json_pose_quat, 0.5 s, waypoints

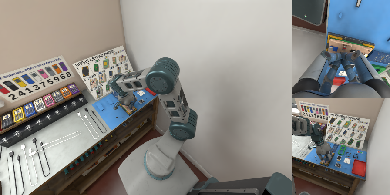R 463 -59 43, 12 -25 -96, 92 -33 20, 4, tips 0 -11 158, 12 0 158, 0 11 158, -12 0 158. Base. Camera 4 119 667, 54 -37 -76, -57 -82 0
{"arm": {"position": [0.463, -0.059, 0.043], "rotation": [0.137, 0.815, 0.562, -0.024], "gripper": 0.004, "thumb": [0.000, -0.011, 0.158], "index": [0.012, 0.000, 0.158], "middle": [0.000, 0.011, 0.158], "ring": [-0.012, 0.000, 0.158]}, "base": [0.000, 0.000, 0.000]}

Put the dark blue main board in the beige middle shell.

{"arm": {"position": [0.464, -0.058, 0.044], "rotation": [0.136, 0.811, 0.568, -0.024], "gripper": 0.010, "thumb": [0.000, -0.014, 0.157], "index": [0.014, 0.000, 0.157], "middle": [0.000, 0.014, 0.157], "ring": [-0.015, 0.000, 0.157]}}
